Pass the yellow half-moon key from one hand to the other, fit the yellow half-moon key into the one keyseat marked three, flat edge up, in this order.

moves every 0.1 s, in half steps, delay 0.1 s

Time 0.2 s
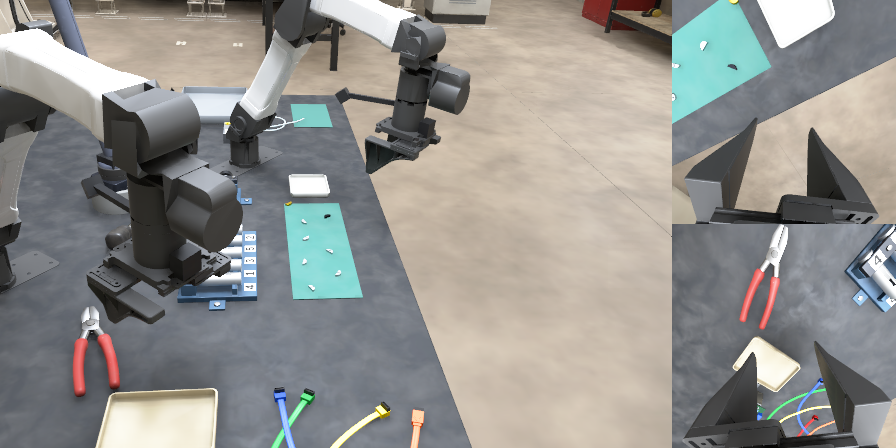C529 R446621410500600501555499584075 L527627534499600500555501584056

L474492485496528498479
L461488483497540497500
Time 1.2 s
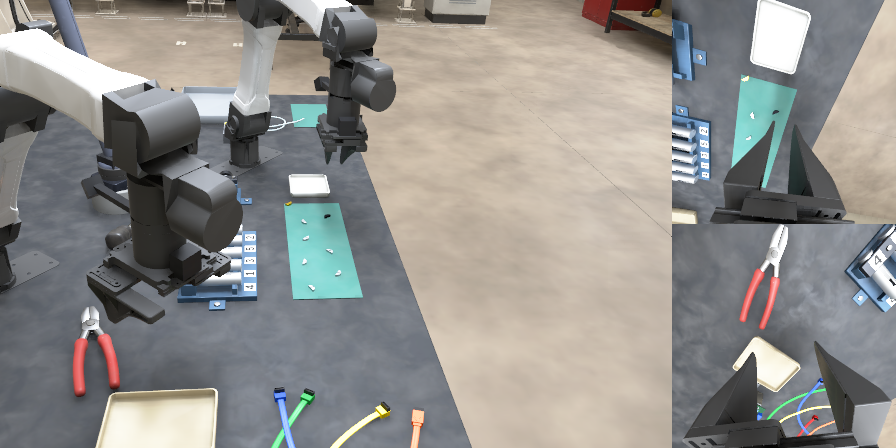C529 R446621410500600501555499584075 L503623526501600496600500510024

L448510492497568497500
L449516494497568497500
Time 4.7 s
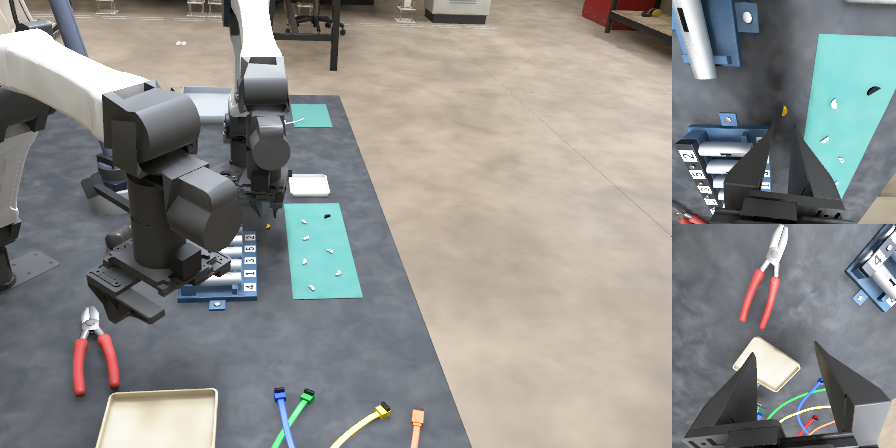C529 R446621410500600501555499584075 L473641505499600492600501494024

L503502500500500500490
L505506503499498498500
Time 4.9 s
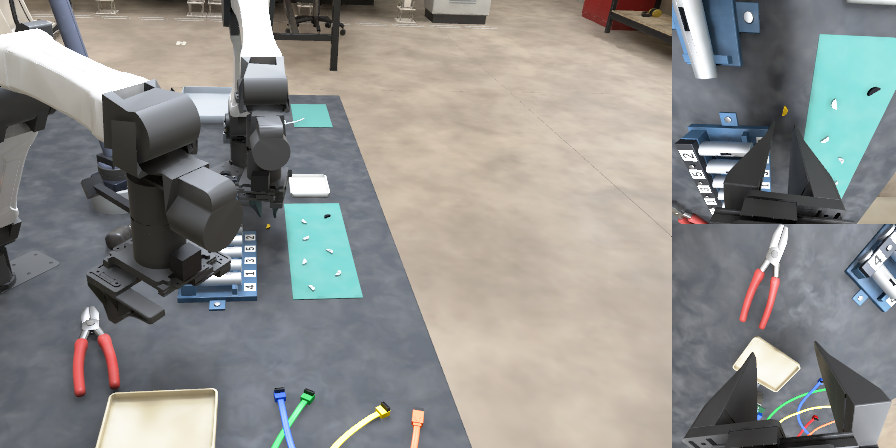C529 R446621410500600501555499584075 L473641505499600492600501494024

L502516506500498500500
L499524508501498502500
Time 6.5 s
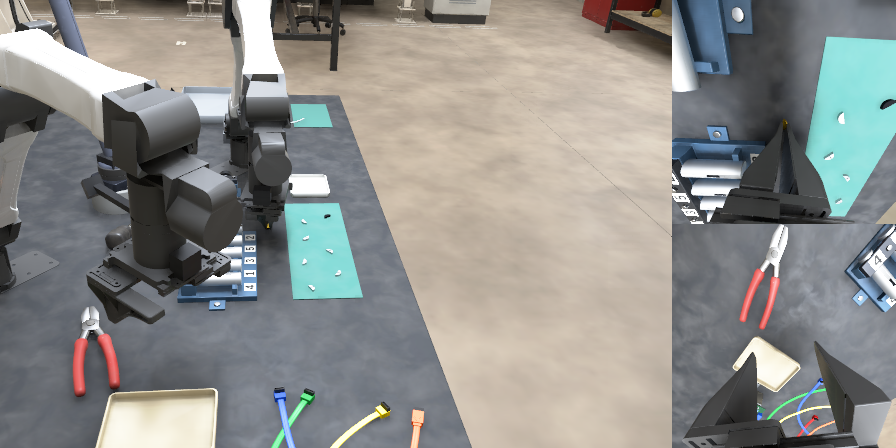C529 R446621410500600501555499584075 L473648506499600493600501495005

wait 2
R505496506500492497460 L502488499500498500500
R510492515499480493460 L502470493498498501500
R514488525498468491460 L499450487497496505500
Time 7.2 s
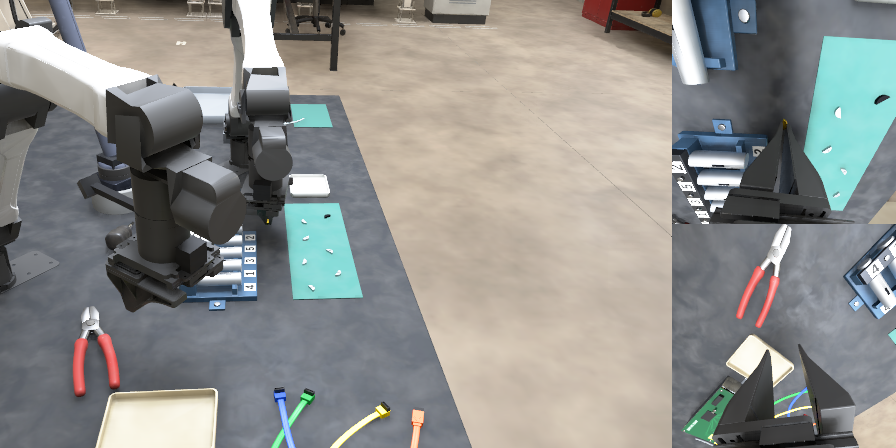C529 R448620413503600501544498590028 L473643505498600493600502496005

R527480546496438483500 L487442476497484527500
R526480549493434482500 L485452476498480531500
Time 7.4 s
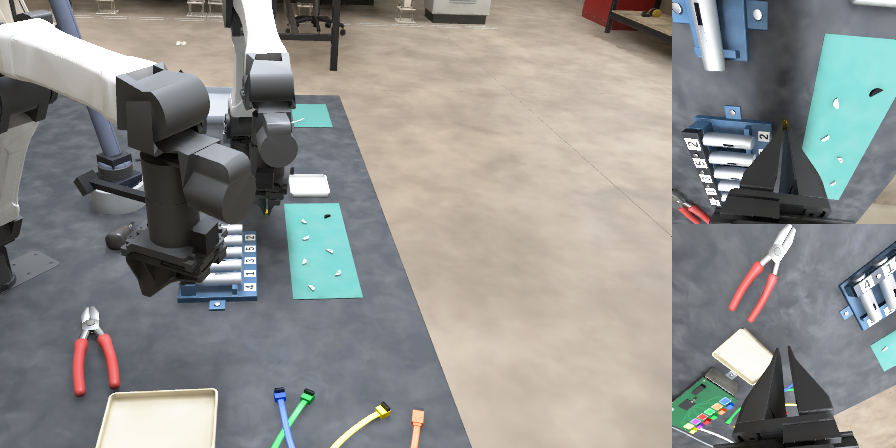C529 R450619417507600500528498596011 L473637503492599491600508499005

R529480549493434482500 L483462478499480533500
R529480552493434482500 L484470479498480534500
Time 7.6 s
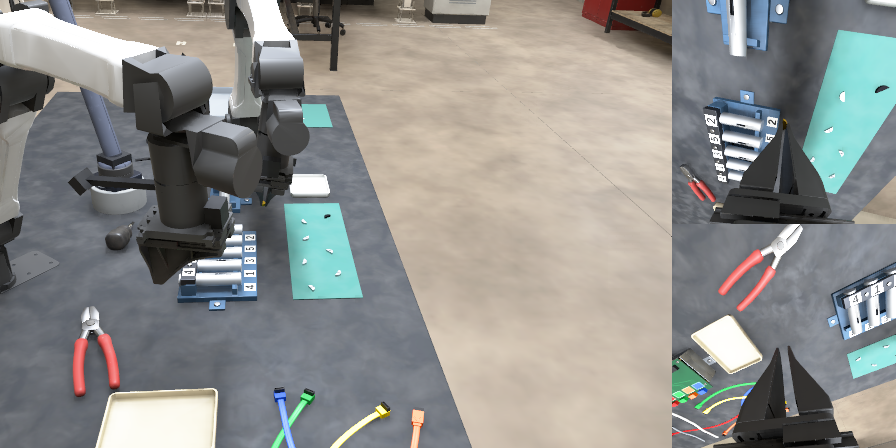C529 R453617421513599500506499600011 L472632501483598489598518505005

R529480552493436482500 L487474476496480532500
R529480554493434482500 L490474477496480532500
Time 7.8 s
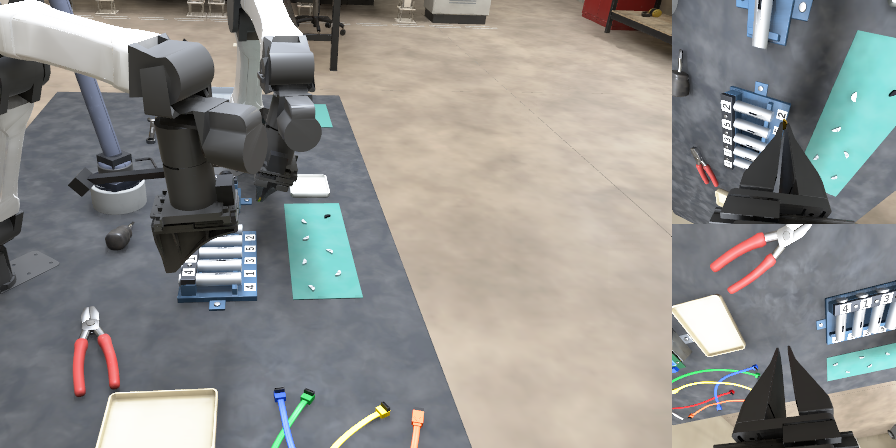C529 R456615426518598501484502599011 L470629499473595486595529511005

R529480557491434481500 L492476475496482532500
R527480561491434481500 L495476476496482535500
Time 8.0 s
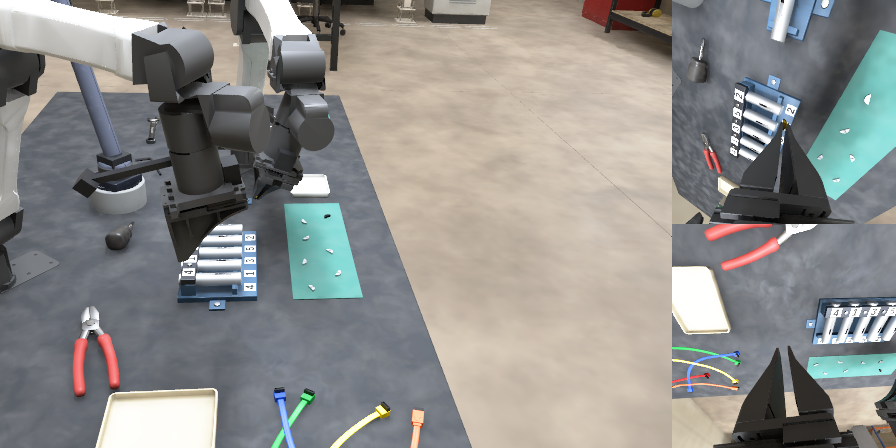C529 R458613432523597503463506593011 L469627496464592482591539517005

R524478564491434481500 L496478474496480535500
R524480564490434479500 L500478473495480534500
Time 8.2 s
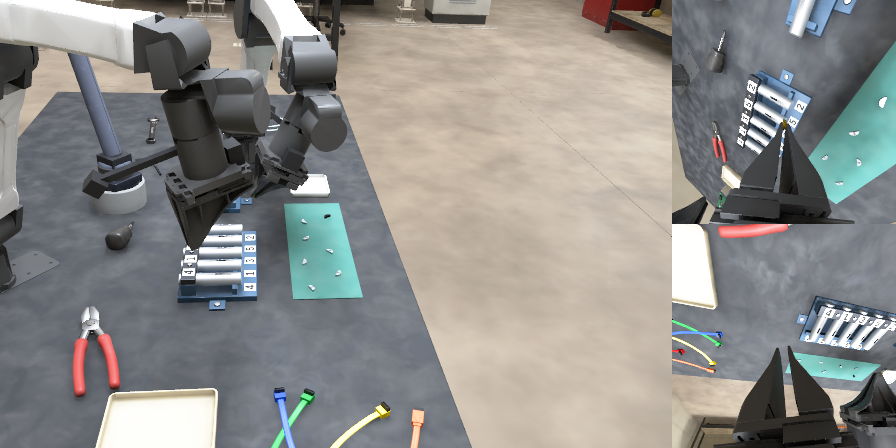C529 R461612438527596506444511582011 L468624494455587478585549521005

R521480564490434479500 L502476472496480532500
R519480568489436478500 L505474472498482534500
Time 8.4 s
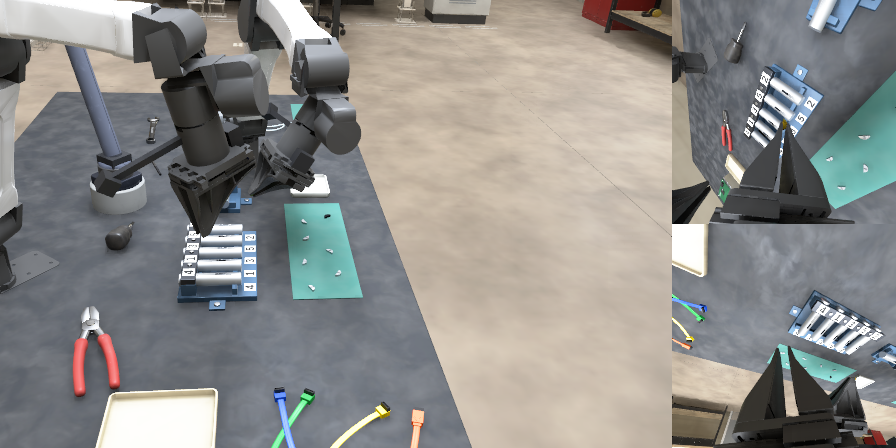C529 R463610444532594509428518567011 L469622491447581473577559525005

R518478572489436478500 L508476472496482535500
R513480573490436477500 L512478474495482534500
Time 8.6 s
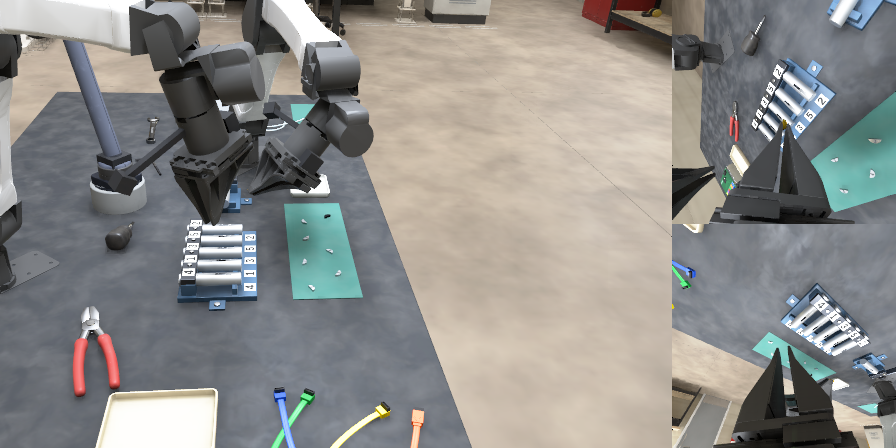C529 R465608450536593513417525549011 L469620488441574468568567528005

R512482572490436477500 L513478478495484531500
R511482573489436475500 L514478480494486527500
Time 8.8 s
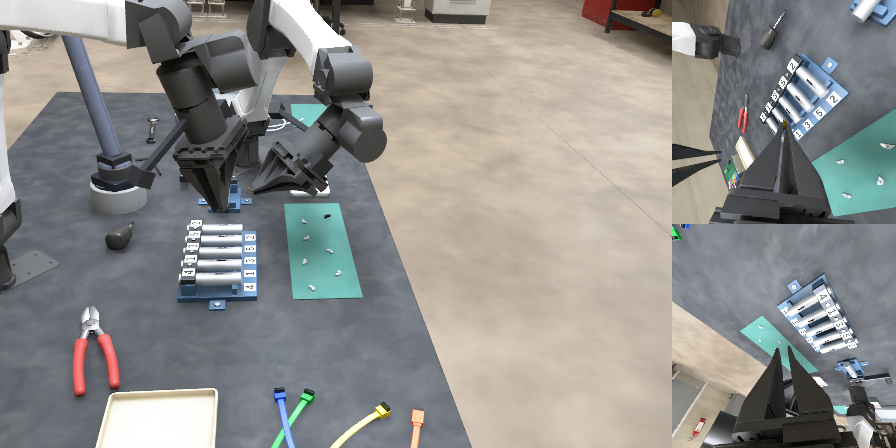C529 R467606457539590518410533529011 L470618485435566463559575530005

R510480576489438475500 L515482481496488522500
R508482573489442475500 L514486485497490518500
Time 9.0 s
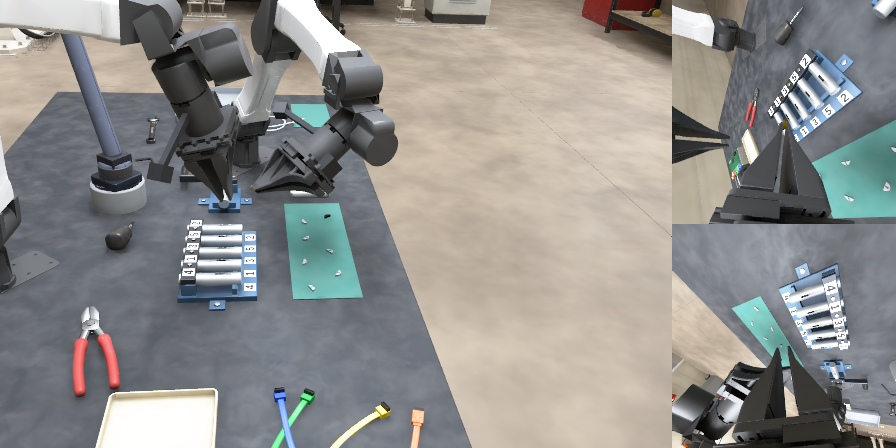C529 R468604464542588523409541508011 L471616483431559458550581531005

R505484573490444477500 L514490488498492515500
R505490564492452478500 L508492493
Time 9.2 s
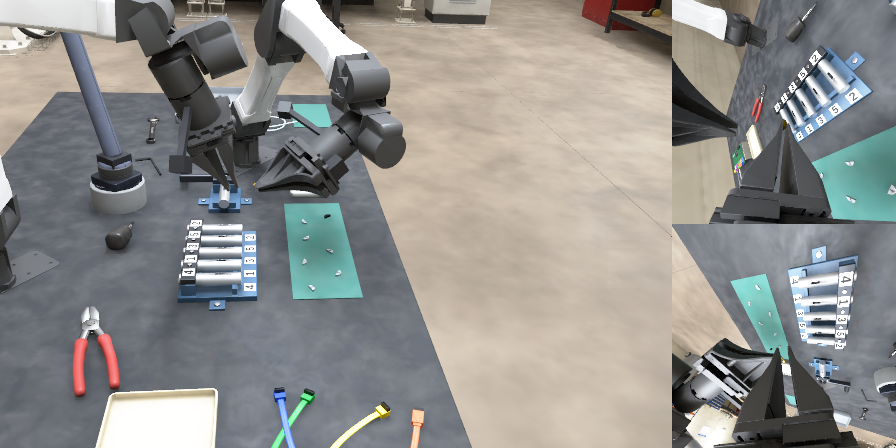C529 R469603472544585528413548488011 L473614482429554455544584532005

R506496559493458480500 L506494495498496507500
R508508546494466487500
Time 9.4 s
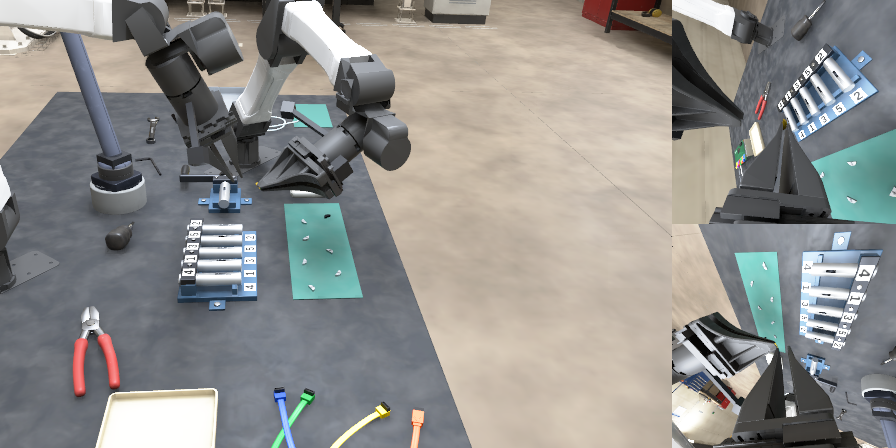C529 R470602478545583533420554473011 L474613481428552454541586532005

R510516533495474491500
R512514516498484494500
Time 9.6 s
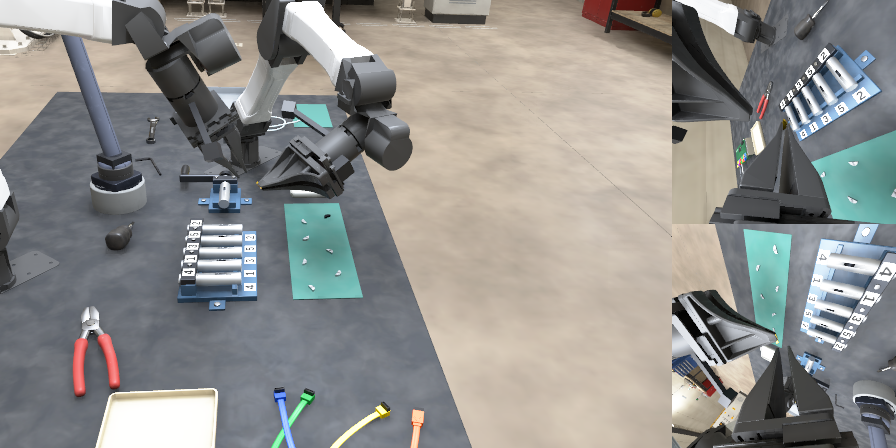C529 R470602482545582536427557462011 L474613481428550452540586531005

R510514505
R507512502
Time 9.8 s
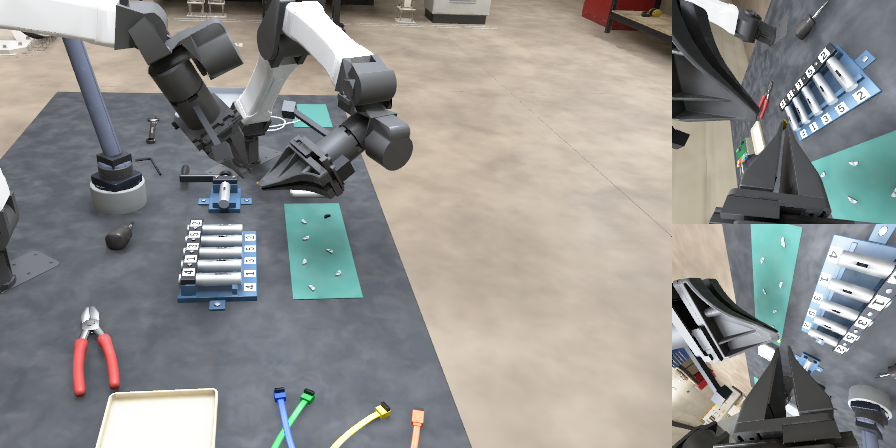C529 R472603484545581538431558458011 L474613481428550453540586531005

hold
R501508502500500500500
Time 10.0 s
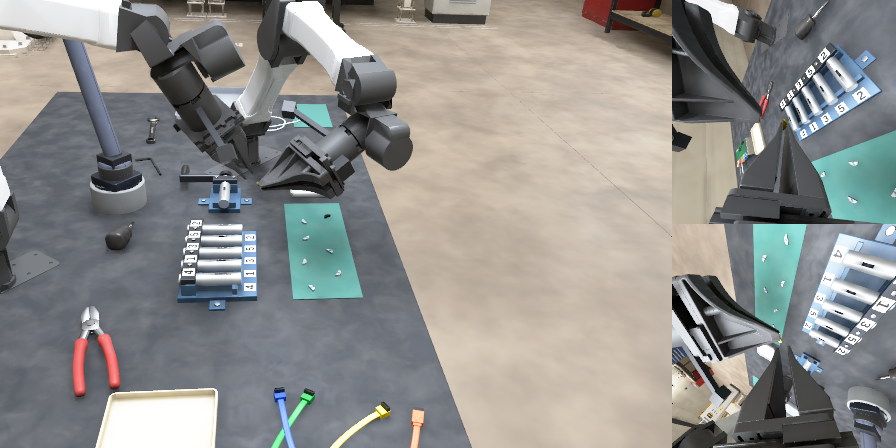C529 R472604484545581538431558457011 L474613481428550453540586531005

R500506500
hold
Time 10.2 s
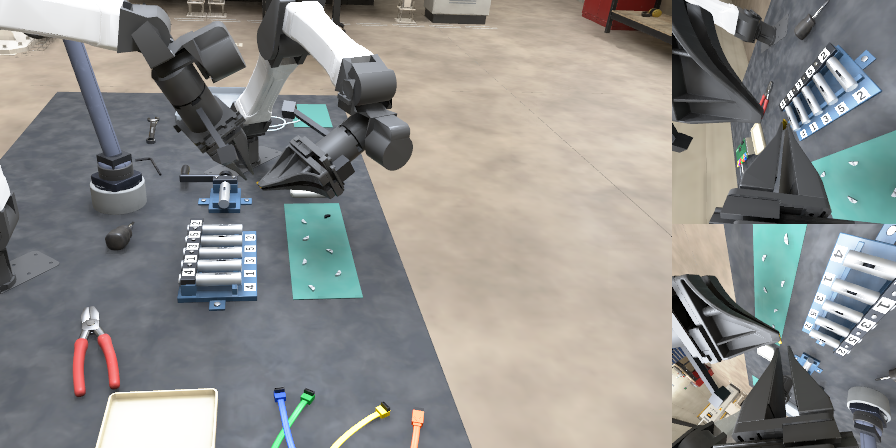C529 R472604484545581538432558456011 L474613481428550453540586531005

R501502502
R502502509501500502500
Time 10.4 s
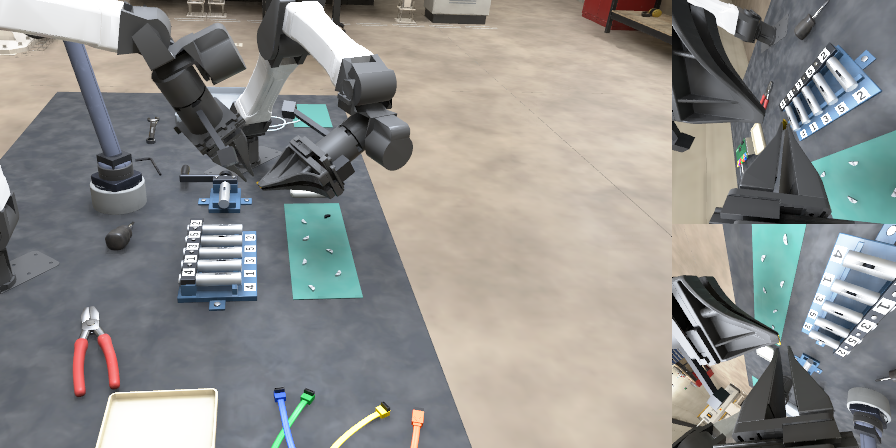C529 R472605484545581538431558457011 L474613481428550453540586531005

R503502513504500502500
R506504522
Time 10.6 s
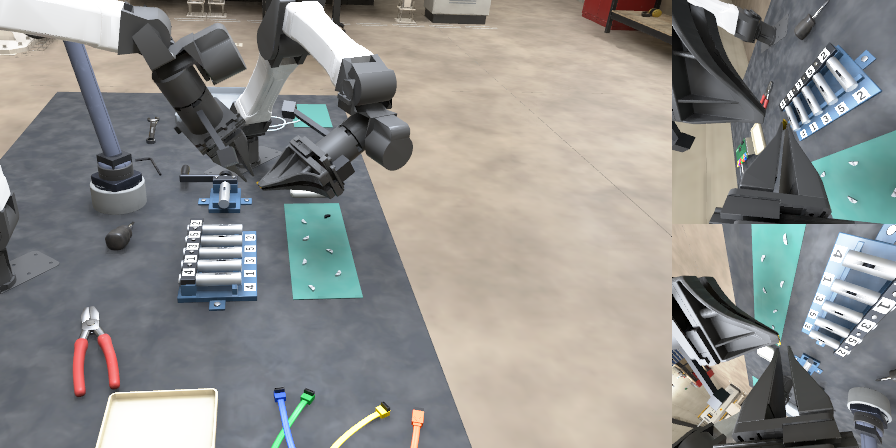C529 R472605485544581539431558457011 L474613481428550453540586531005

R508508527504498502500
R508514525504498502500
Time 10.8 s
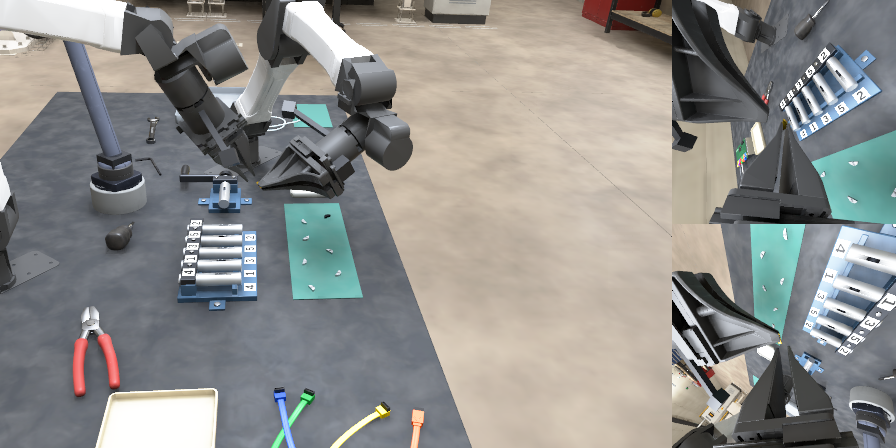C529 R473606487544581540431558457011 L474613481428550453540586531005

R509516516504500502500
R508512506
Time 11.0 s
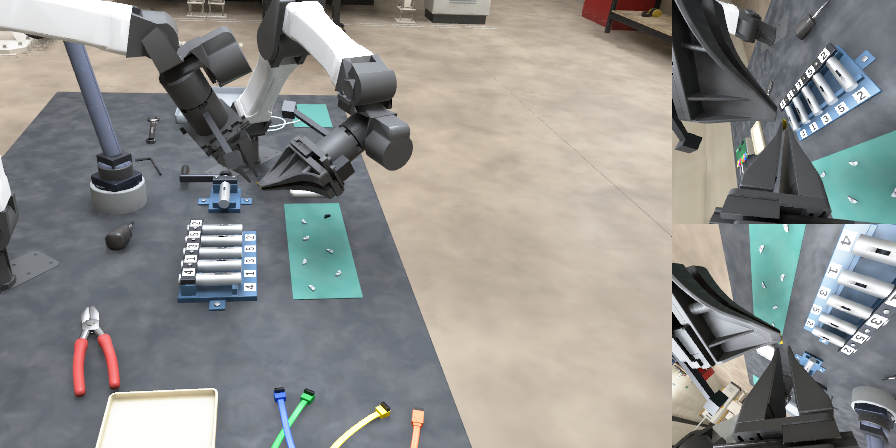C529 R473607489543581541431558458011 L474613481428550453540586531005

R509514498
R506514498
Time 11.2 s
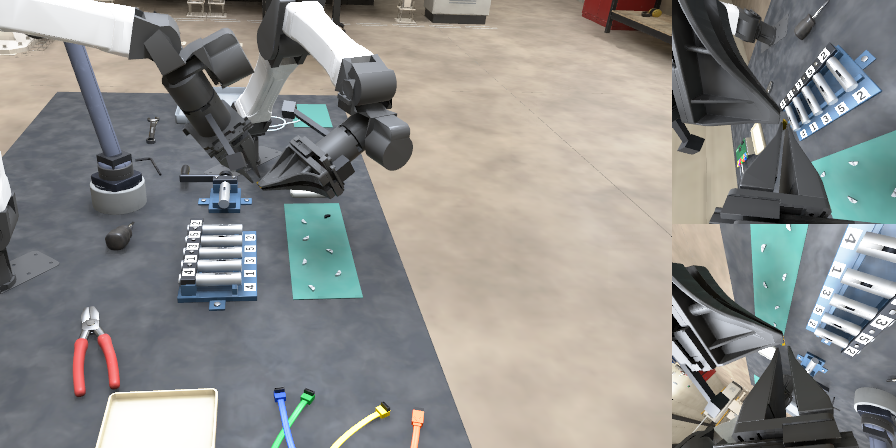C529 R474608489543580541431559458011 L474613481428550453540586531005

R504512499498500501500
hold
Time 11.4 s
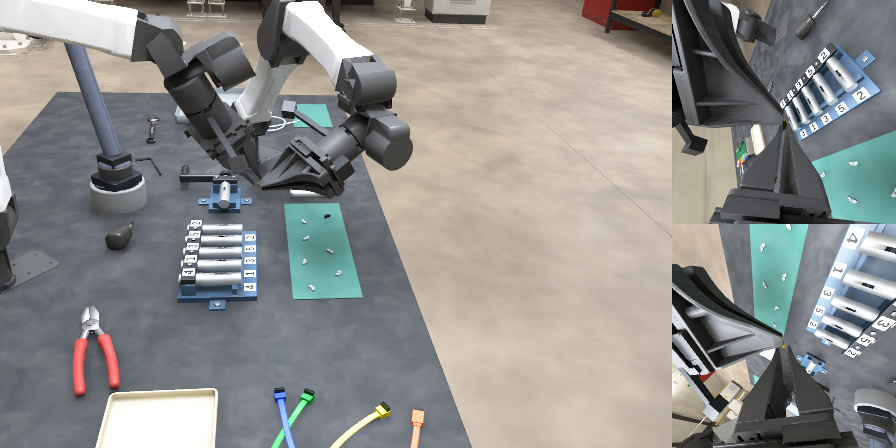C529 R475609489543580541431559458011 L474613481428550453540586531005

hold
R500500497499502498500
R498498501499504496500
hold
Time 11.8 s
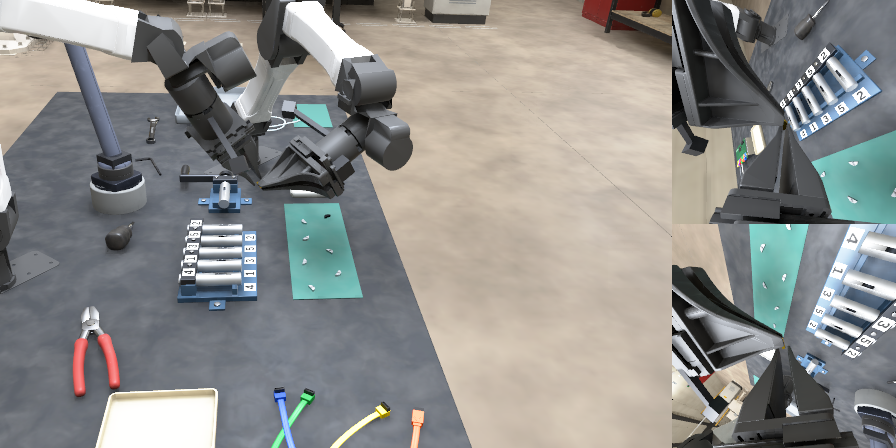C529 R475609489543580541431559458011 L474613481428550453540586531005

hold
hold
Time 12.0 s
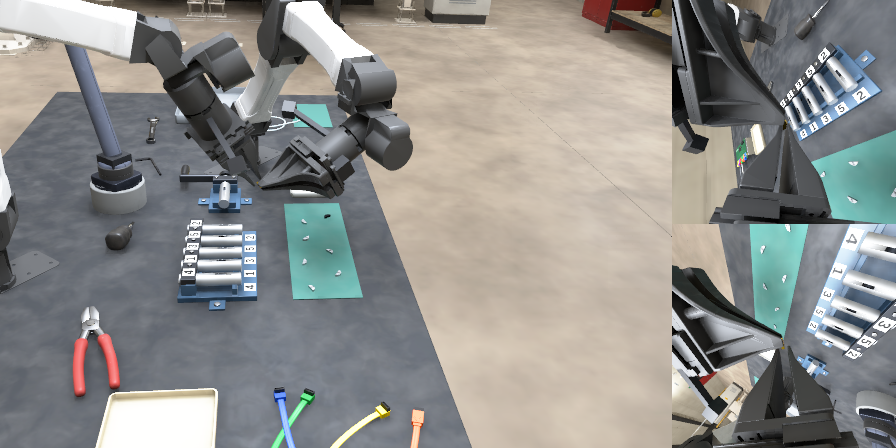C529 R475609489544580540431559459011 L474613481428550453540586531005

R503500500499500498500
R503504500497500500500
R504504499497500500500
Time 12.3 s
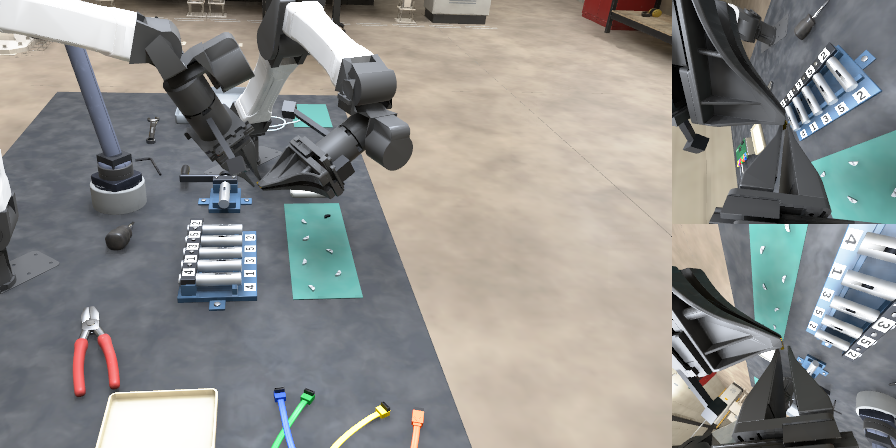C529 R475609489544580540431559458011 L474613481428550453540586531005

hold
hold
R504502502497498500489
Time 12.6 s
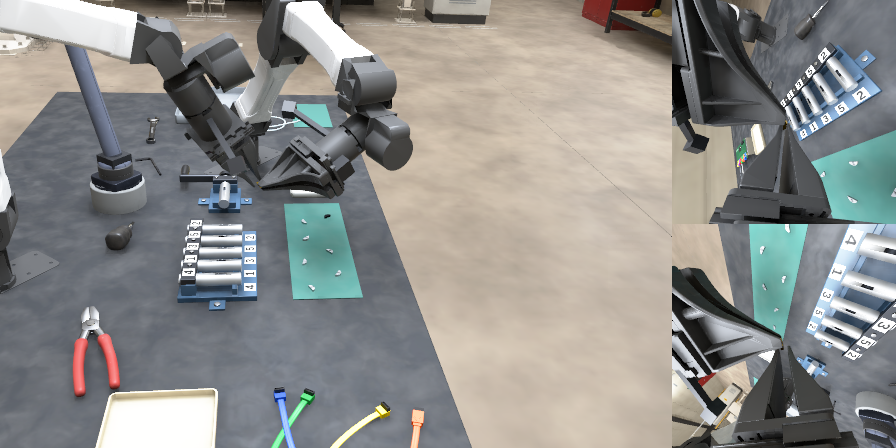C529 R475609489544581539431559458011 L474613481428550453540586531005

hold
R500504500497500500500
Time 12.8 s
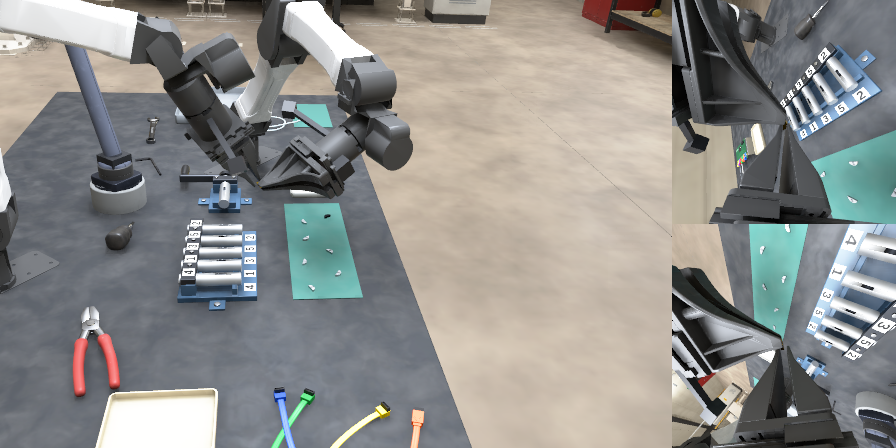C529 R475609489544580540431559458003 L474613481428550453540586531005

R502502499
R502502496497502500500 L501502502501500502510
R498500491499504498500 L503502500503500500505
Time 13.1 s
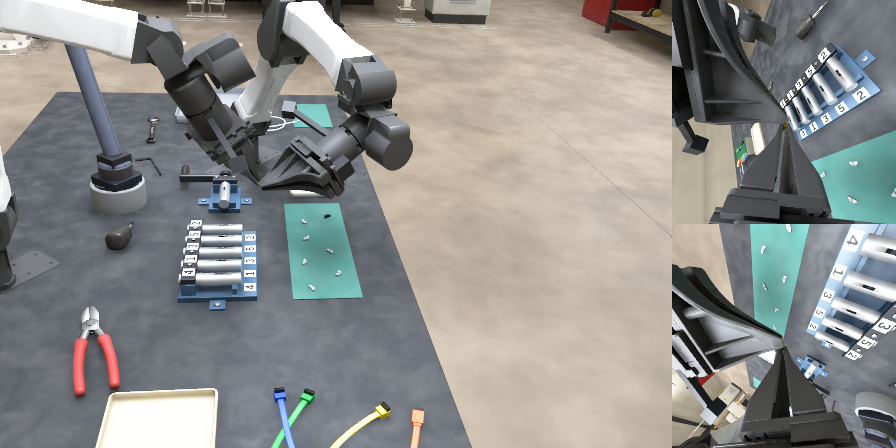C529 R475609489544581540431559458003 L474613481428550453540586531005

R499498490 L506502500
L513500499
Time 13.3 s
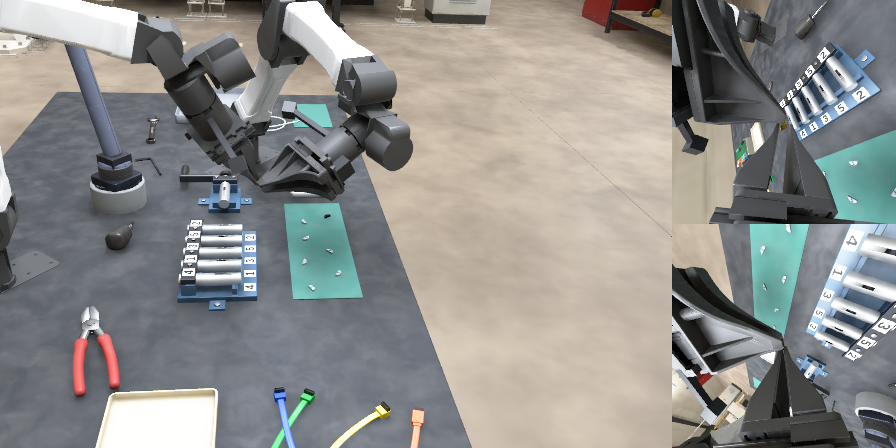C529 R475609489544581539430559458003 L474613481428551453540586531010

R500496494499504498500 L517500496499500498500
L525498492
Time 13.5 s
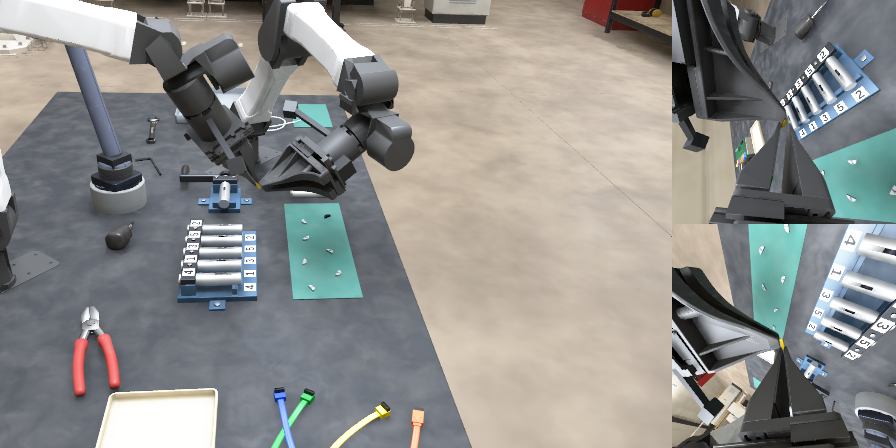C529 R475609489544581539430559458003 L475613481428551453540586532010

L541496496500496497500
L564498500500492497500
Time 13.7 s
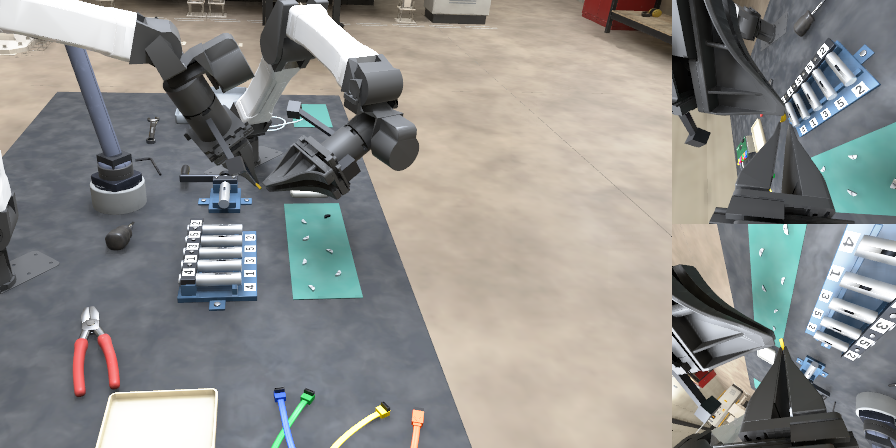C529 R474609489545581539430558459003 L477613480428551452540586531010

R500498494501504502500 L583506513501490492530
R503504492502512506500 L592516529507488483500
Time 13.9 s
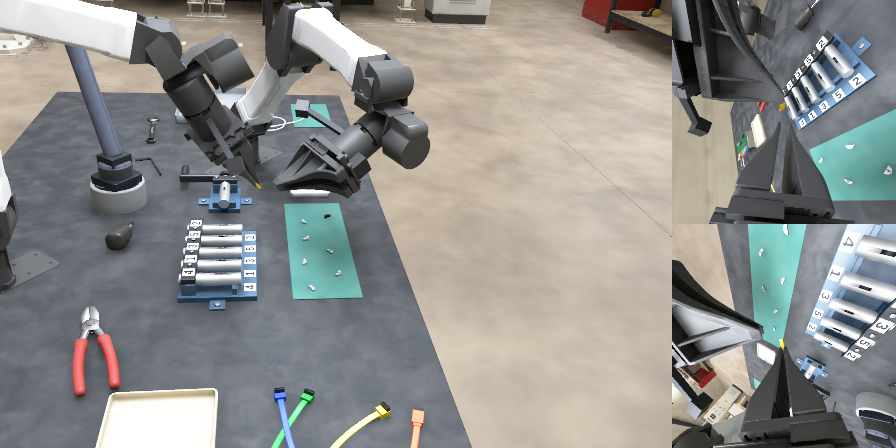C529 R475609488545581539430558459003 L483612480430551451541586532010

R504508489503522513500 L586524547514488477500
R502512485507532520500 L574528558518490471500
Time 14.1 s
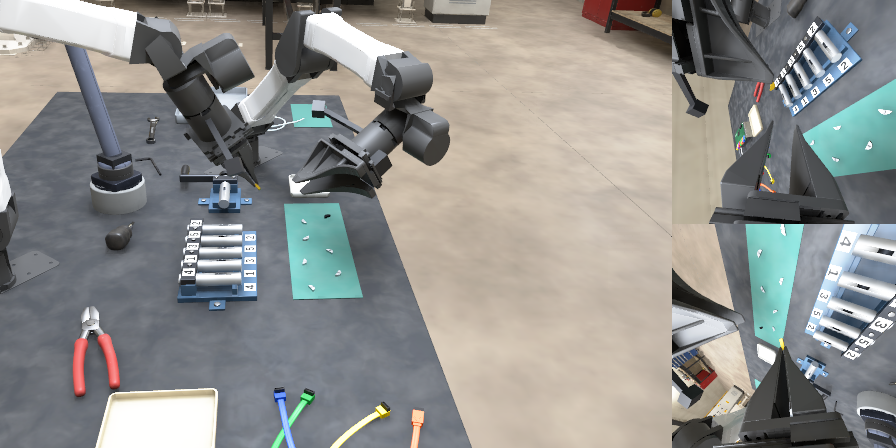C529 R474610488544581538428557462003 L492613483435556449544583534038

R499514477511542525500 L562532565523492469500
R494516478512552529500 L556528571526490469500
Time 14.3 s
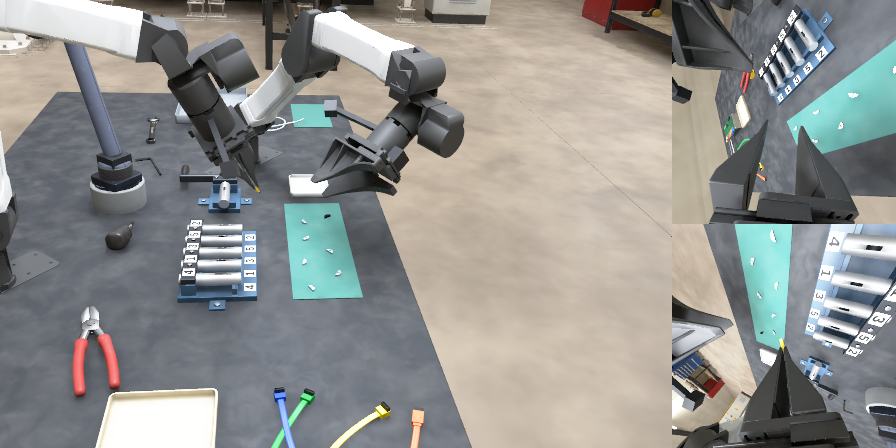C529 R475611486543583536421554470003 L499616488442564450550577540040

R492516478511558531500 L553524570526490469500
R489516481509560529500 L552522569526490472500
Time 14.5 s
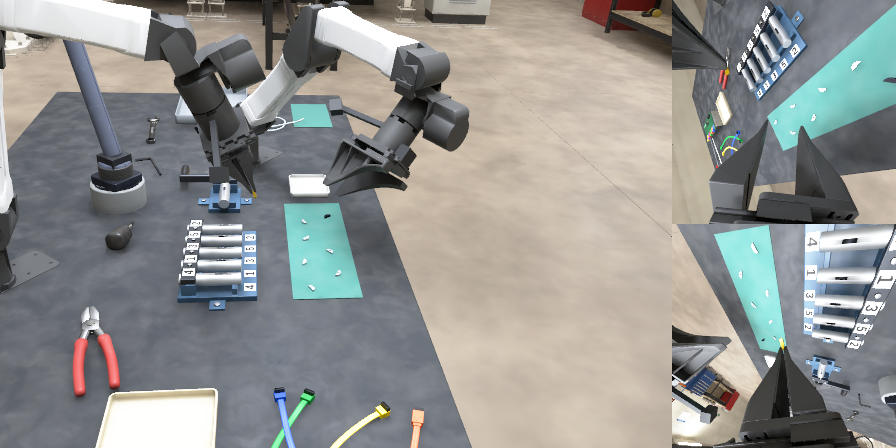C529 R474612485540586533412546487003 L505620495451574455556567549040

R487514482509560529500 L546520566525490473500
R487514482510562526500 L541516560524490476500
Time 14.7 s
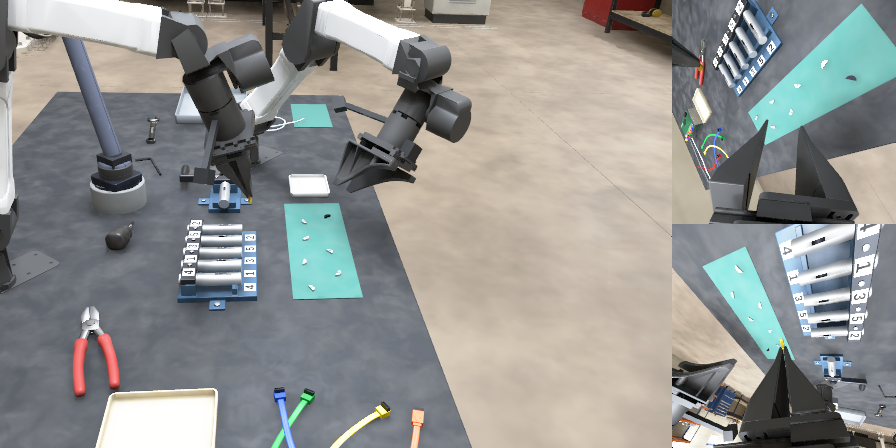C529 R473614483537588528407537506003 L510622502459582461560557557040

R488514486508562525500 L533510551520492480500
R487516488507564526500 L527506540515494484500
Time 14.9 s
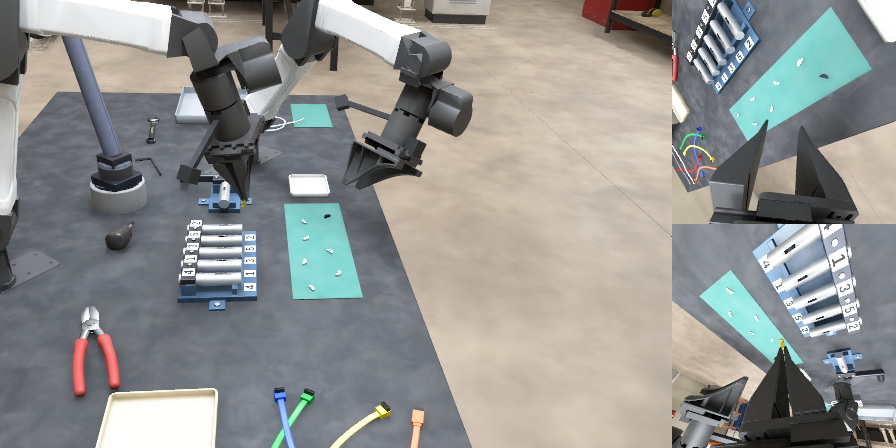C529 R472615481534591524408528527003 L514624508467589467562546563040

R488514489505564524500 L521504530511496488500
R488514492504564523500 L514500519506498492500
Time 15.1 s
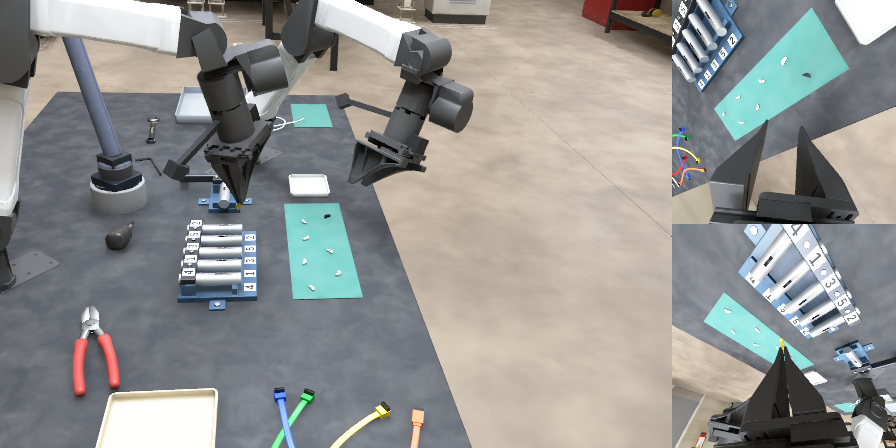C529 R470617480531593519414519547003 L516625512472592472563540567040

R489516494503566521500 L509500511503498495500
R490520495501566520500
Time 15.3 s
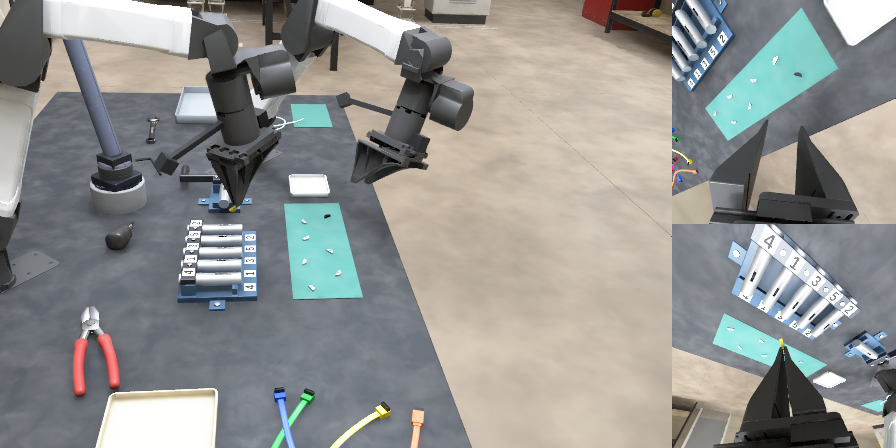C529 R469618480527595515425512565003 L517625514475593474564536568040

R492522497500564518500 L503498503
R495526497500562516500
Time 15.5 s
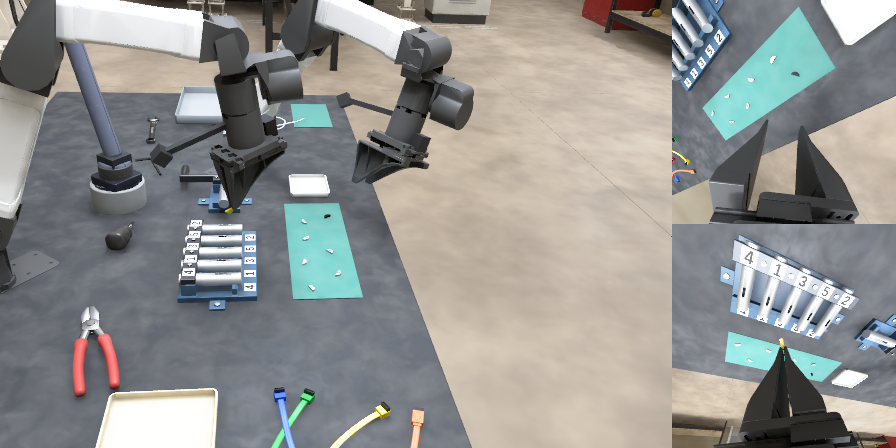C529 R468620480523597510440506580003 L518626514476594475564535568040

R499530498499556514500
R499536498499548511500
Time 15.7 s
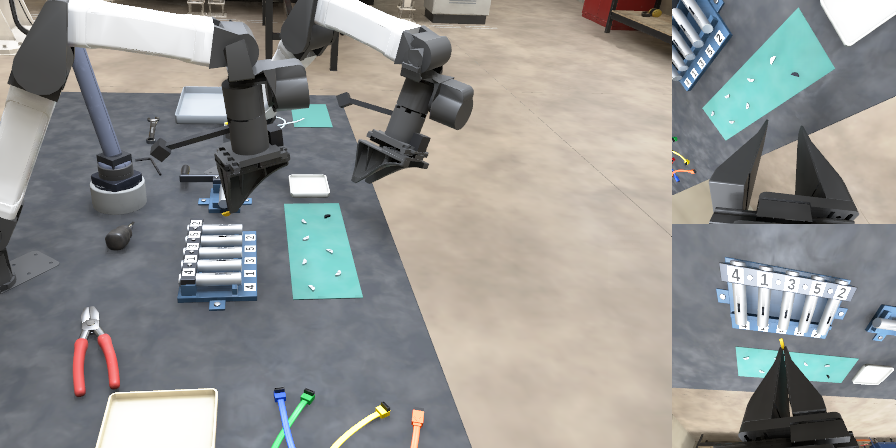C529 R467622480519598506459503591003 L518626515475594475564535568040

R499542498497540508500
R497544497497528505500
